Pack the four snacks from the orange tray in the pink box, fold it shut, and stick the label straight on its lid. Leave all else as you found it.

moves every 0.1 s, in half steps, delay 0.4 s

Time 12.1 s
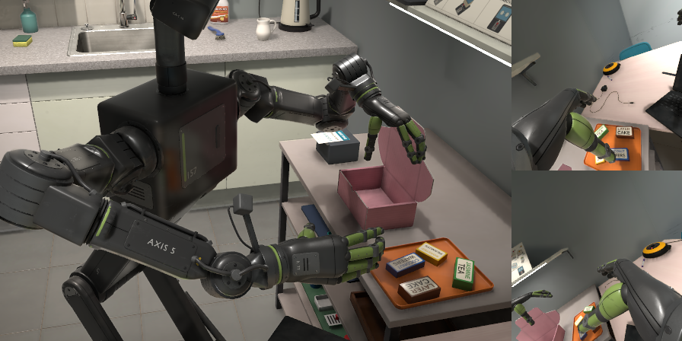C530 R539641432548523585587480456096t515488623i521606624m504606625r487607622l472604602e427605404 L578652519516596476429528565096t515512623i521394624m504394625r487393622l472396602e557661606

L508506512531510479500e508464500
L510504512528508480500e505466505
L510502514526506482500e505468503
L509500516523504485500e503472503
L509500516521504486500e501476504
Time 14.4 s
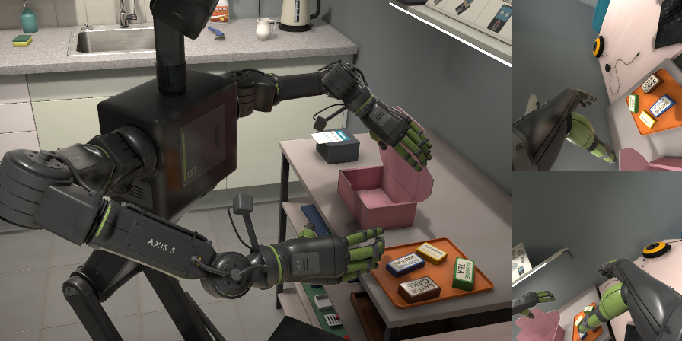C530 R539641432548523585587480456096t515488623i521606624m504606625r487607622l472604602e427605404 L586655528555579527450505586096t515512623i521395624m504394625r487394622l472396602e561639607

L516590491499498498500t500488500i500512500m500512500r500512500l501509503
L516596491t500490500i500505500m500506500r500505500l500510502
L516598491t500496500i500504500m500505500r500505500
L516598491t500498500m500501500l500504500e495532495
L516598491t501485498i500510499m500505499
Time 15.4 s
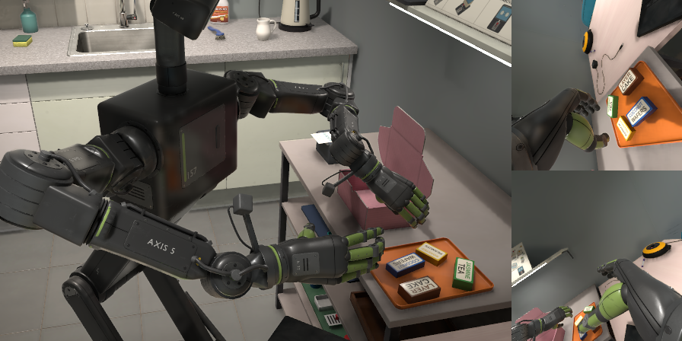C530 R539641432548523585587480456096t515488623i521606624m504606625r487607622l472604602e427605404 L594699523555579527450505586042t516479624i521424625m504420625r488419622l473417610e558657607

L502518499
hold
L500498500500500500500
hold
Lt500502500i500498500m500498500r500498500l500498500
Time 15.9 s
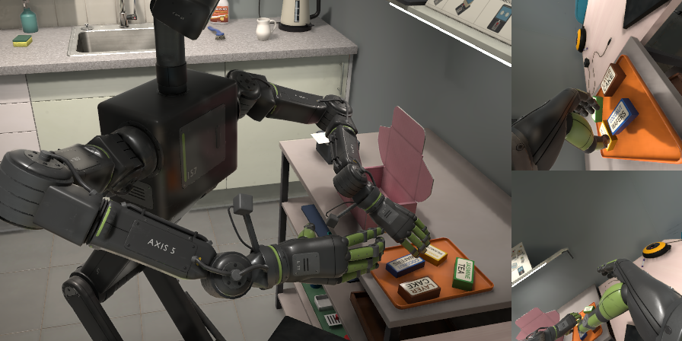C530 R539641432548523585587480456096t515488623i521606624m504606625r487607622l472604602e427605404 L597715521556578527450506586052t515487624i521419625m504420625r488419622l473417610e556663605

L502506501
L506520500m500498500
L508532500500502500500t500501500
L510538499e500508494
L506538500500502500500
L502530501
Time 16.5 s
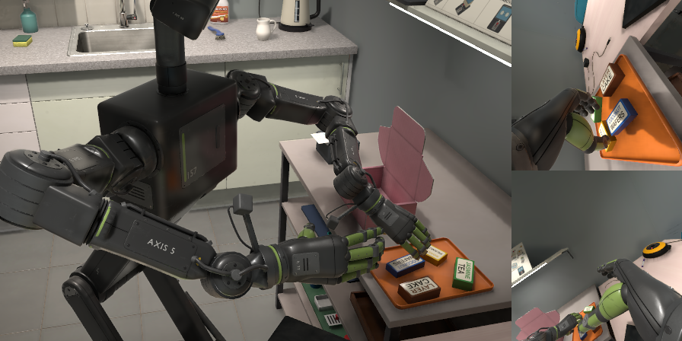C530 R539641432548523585587480456096t515488623i521606624m504606625r487607622l472604602e427605404 L598716521556578528450505586055t515488624i521418625m504418625r488417622l472415610e556664604

L499522502
L498516501
hold
hold
hold
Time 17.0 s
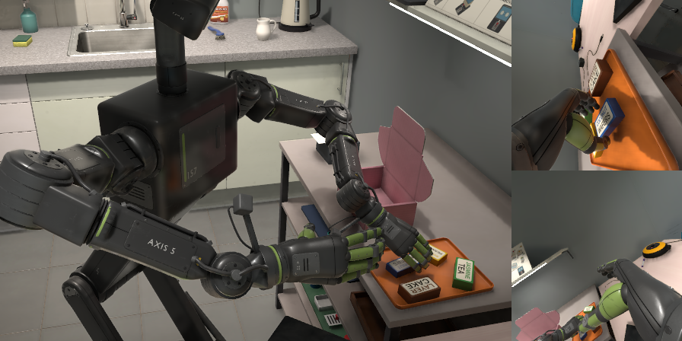C530 R539641432548523585587480456096t515488623i521606624m504606625r487607622l472604602e427605404 L600726521556578527451505587056t515489624i521418625m504417625r488417622l472415610e556667603

Lt500495500i500505500m500505500r500505500l500504500
hold
Lt500495500i500505500m500505500r500505500l500503500
Lt500496500i500505500m500505500r500505500l500503500
Lt500496500i500505500m500505500r500505500l500503500
Lt500496500i501505500m500505500r500505500l500503500
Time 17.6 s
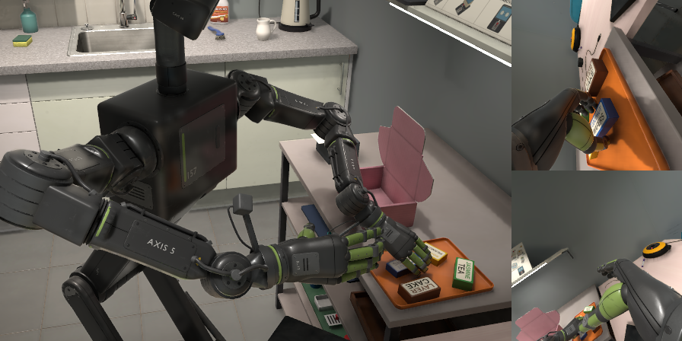C530 R539641432548523585587480456096t515488623i521606624m504606625r487607622l472604602e427605404 L599727521556578527451505587052t515487624i521419625m504420625r488420622l473418610e555668603

Lt500496500i501505500m500505500r500505500l500503500
Lt500501500i501505500m500499500r500505500l500503500
Li500505500m500499500r500505500l500504500
Li500505500r500505500l500504500
Lt500498500i500501500m500501500r500501500l500506500
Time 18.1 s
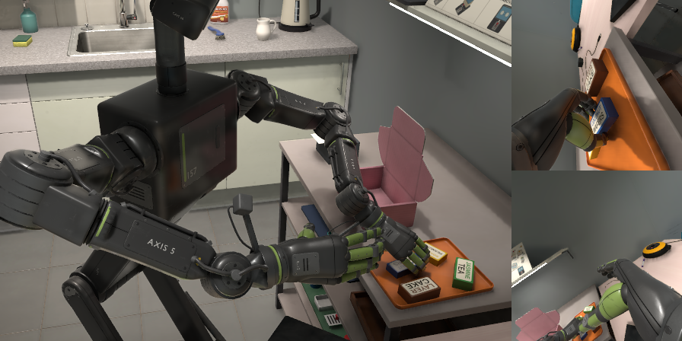C530 R539641432548523585587480456096t515488623i521606624m504606625r487607622l472604602e427605404 L599727521556578527451505587040t515481624i521425625m504427625r488427622l472422610e555668603

Lt500493499i500502499m500502499
Lt500489498i500504499m500503499r500499500
Lt500491499i500505499
Li500506499m500503499r500501500
Li500507499
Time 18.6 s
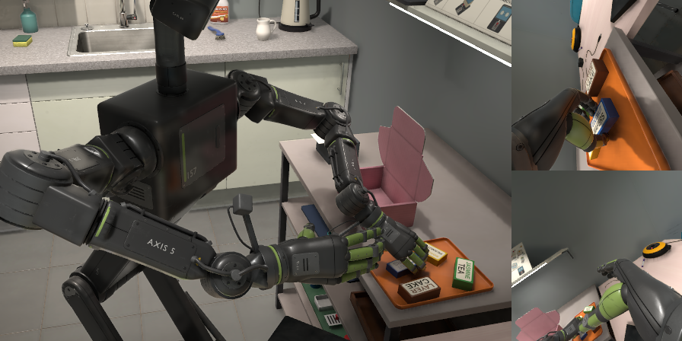C530 R539641432548523585587480456096t515488623i521606624m504606625r487607622l472604602e427605404 L599727521556578527451506587040t515483625i521428626m504427625r488433622l472430610e555668603

Lt500492499m500504500r500501500l500501500
hold
hold
hold
hold
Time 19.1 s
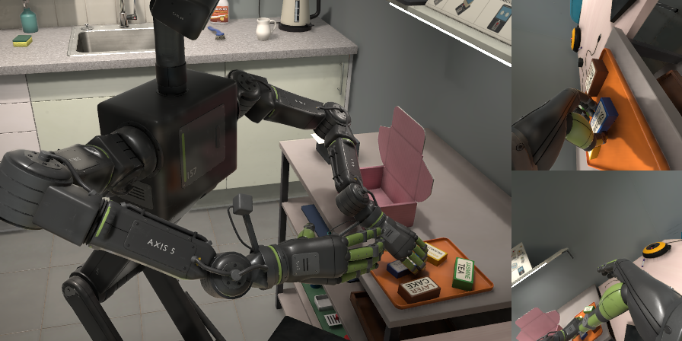C530 R539641432548523585587480456096t515488623i521606624m504606625r487607622l472604602e427605404 L599727521556578527451505587037t515480624i520428625m504428625r488434622l472431610e555668603

hold
L499492502
L499480502
L500462506t500493499i500505499
L496448516500502500500t500494499i500504499m500502499
L492440540500504500500
L488440568500508500500t500493499i500505499
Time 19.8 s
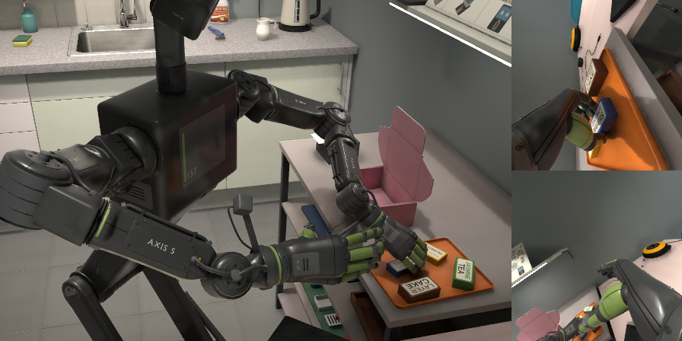C530 R539641432548523585587480456096t515488623i521606624m504606625r487607622l472604602e427605404 L599726521556578527451505587036t515480624i521429625m504428626r488434622l472432610e556667603

L484444592500510500500t500492498
L482446605500510500500t500491498m500503499
L479454610500510500500
L479460612500512500500
L479468616500512500500
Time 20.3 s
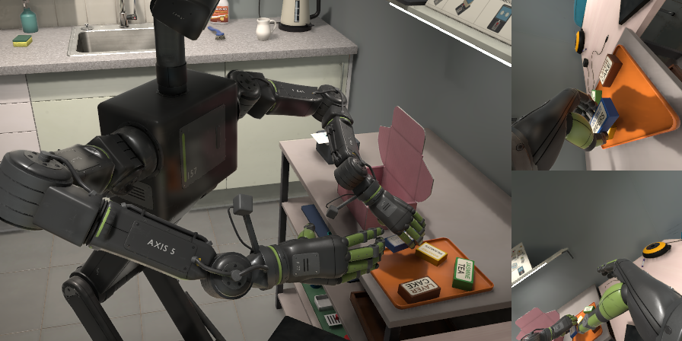C530 R539641432548523585587480456096t515488623i521606624m504606625r487607622l472604602e427605404 L597711535557578524456505590036t515480624i521429625m504428625r488434622l472432610e550655619

L479478616500510500500
L480488620500508500500
L484496621500510500500
L492502619500512500500
L500506610498512501500
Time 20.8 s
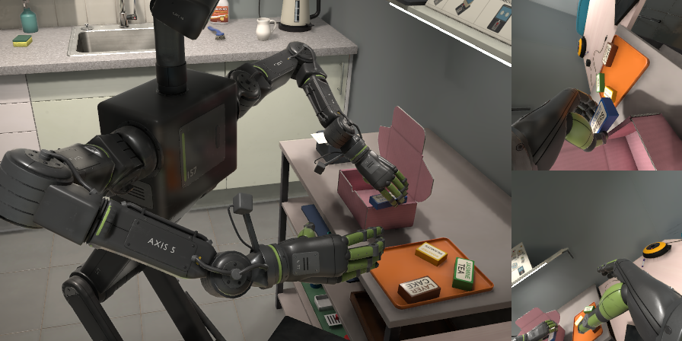C530 R539641432548523585587480456096t515488623i521606624m504606625r487607622l472604602e428605404 L591702565560578518466505594036t515480624i521429625m504428625r488434622l472432610e527630641

L506508594500510500500t501493499
L504508567500508500500t500494500i500504500m500502500
L502504537
hold
Li500504499
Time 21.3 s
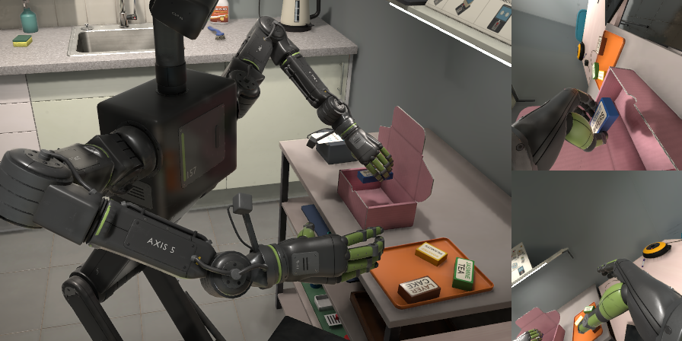C530 R539641432548523585587480456096t515488623i521606624m504606625r487607622l472604602e428605404 L590703595561578511475505597036t515480624i521429625m504428625r488434622l472432610e507620647

hold
L499498498
L500506500
L502518499
L504534499
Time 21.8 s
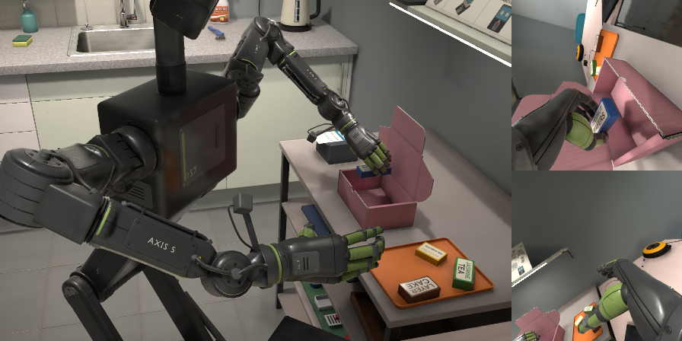C530 R539641432548523585587480456096t515488623i521606624m504606625r487607622l472604602e428605404 L590704600561579510477505597037t515480625i521429626m504428625r488434622l472432610e505620647

L506552500500498500500
L507560502
L504560501
L502554499t501492498
L499544498t501491498i500505499m500503499
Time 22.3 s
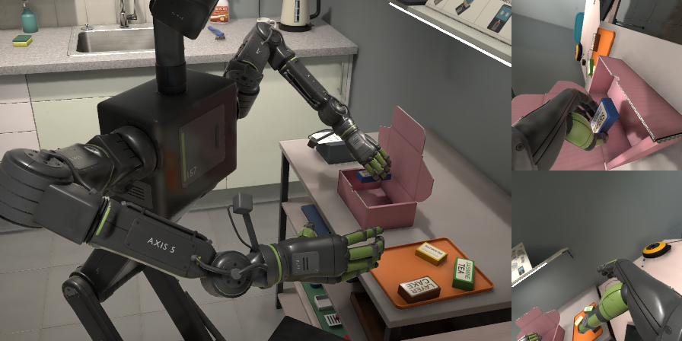C530 R539641432548523585587480456096t515488623i521606624m504606625r487607622l472604602e428605404 L591712600561579511476505597037t515480625i521429626m504428625r488434622l472432610e507627648

L498530499
L496520499t500493499
L498510501t500494499m500502499
L498502501i500504499
hold
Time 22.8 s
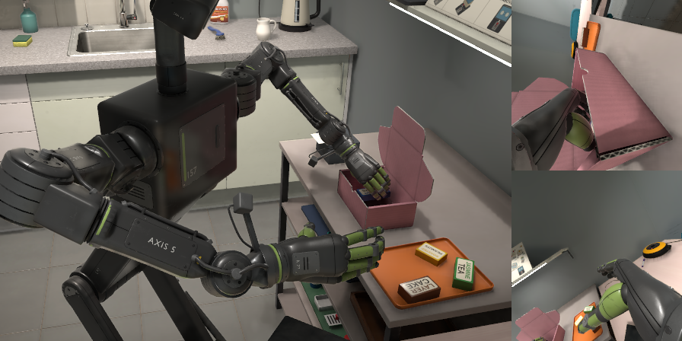C530 R539641433548523585587480456096t515488623i521606624m504606625r487607622l472604602e428605404 L593726600561579511476505597036t516480624i521429626m504428625r488434622l472432610e509640648

hold
hold
Lt500497500i500502500m500501500
Lt500501500i500501500m500501500
Lt500502500i500498500m500498500r500498500l500498500
Lt500504500i500496500m500496500r500495500l500495500
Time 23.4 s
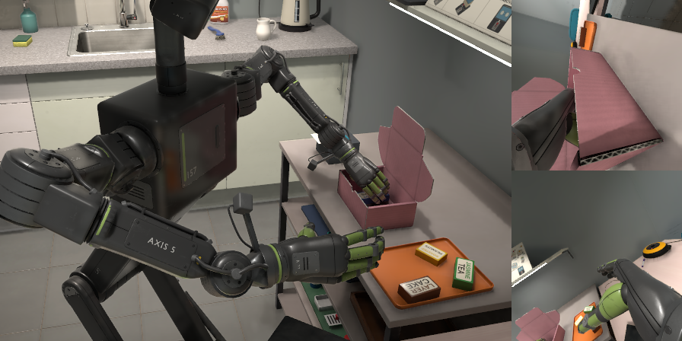C530 R539641432548523585587480456096t515488623i521606624m504606625r487607622l472604602e428605404 L592727600561579511476505597037t515481624i521429626m504428625r488434622l472432610e509642648

Lt500506500i500491500m500492500r500488500l500487500
Lt500504500r500488500
Li500496500l500492499
hold
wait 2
L498490501
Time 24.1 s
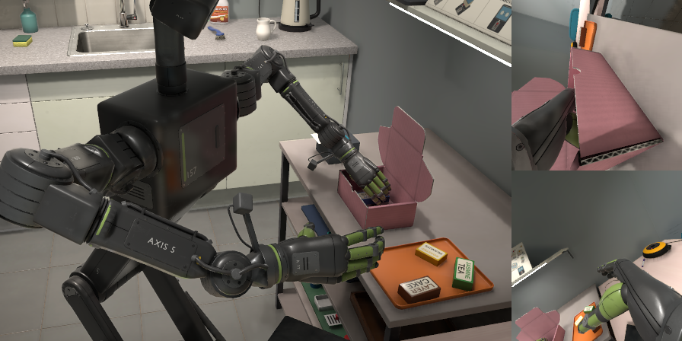C530 R539641432548523585587480456096t515488623i521606624m504606625r487607622l472604602e428605404 L592727600561579511476505597051t515487624i521420626m504420625r488421622l472419610e509642648

L498478501
L498462499
L496442499
L493430491500498500500
L495428481
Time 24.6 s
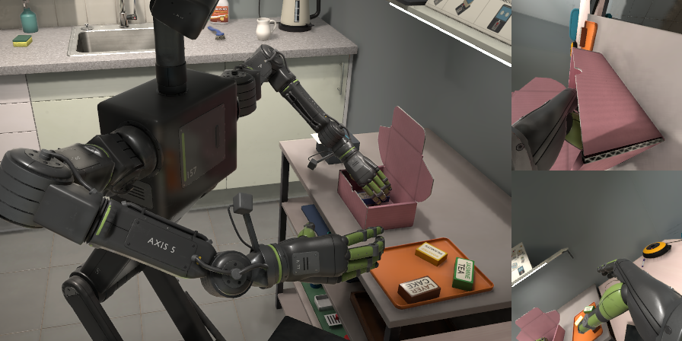C530 R539641433548523585587480456096t515488623i521606624m504606625r487607622l472604602e428605404 L592725601561579511476505597052t515487624i521420626m504420625r488420622l472417609e509640648

L497436459499498498500
L501452431499496498500
L505468405498494499500
L506482390498494501500
L507488384498494501500
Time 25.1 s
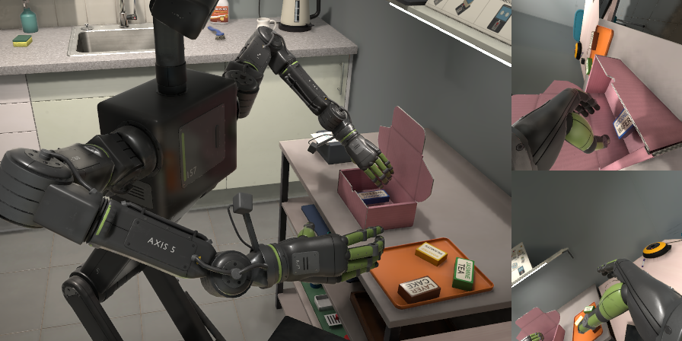C530 R539641433548523585587480456096t515488623i521606624m504606625r487607622l472604602e428605404 L591709596561579511475506597052t515487624i521420626m504420625r488420622l472417609e508625647

L506492382498494499500
L508496381499496498500
L508500381499496498500
L506504382
L507506384500498500500e584566422
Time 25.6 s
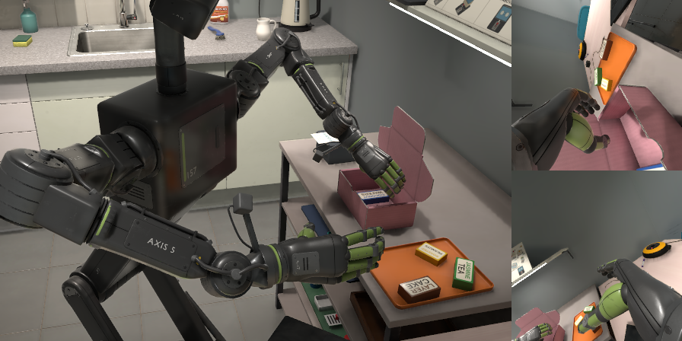C530 R539641432548523585587480456096t515488623i521606624m504606625r487607622l472604602e428605404 L593704567560579513469507595052t515487624i521420626m504420625r488420622l472417609e525630642

L507508384500496500500e581558413
L506510382
L507512384498496499500
L507514386498494499500
L504516389498496499500
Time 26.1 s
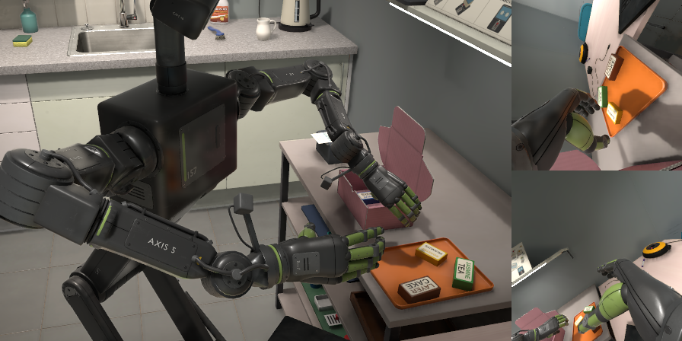C530 R539641432548523585587480456096t515488623i521606624m504606625r487607622l472604602e428605404 L596705535560578515466508594052t515487624i521420626m504420625r488420622l472417609e548648623

L505516391498496499500
L504514412498496499500
L503508437e511514435
L501504466
L499500488
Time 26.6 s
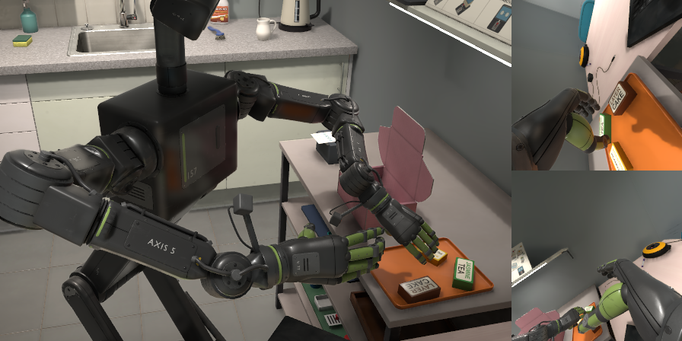C530 R539641432548523585587480456096t515488623i521606624m504606625r487607622l472604602e427605404 L599711501560578517461509592052t515487624i521420626m504420625r488420622l472417609e561662594

hold
hold
hold
L499498502500498500500
L501500502t500505500i500495500m500495500r500494500l500495500
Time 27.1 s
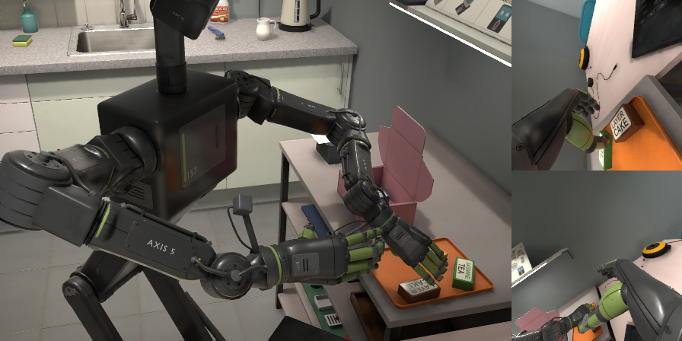C530 R539641432548523585587480456096t515488623i521606624m504606625r487607622l472604602e427605404 L599712494560578517461510592052t515487624i521420626m504420625r488420622l472417609e563664585

L504510505t500506500i500494500m500494500r500493500l501497501
L504520507
L507532510l501499500
L509540510498502501500l500497500
L506540507
L504534505
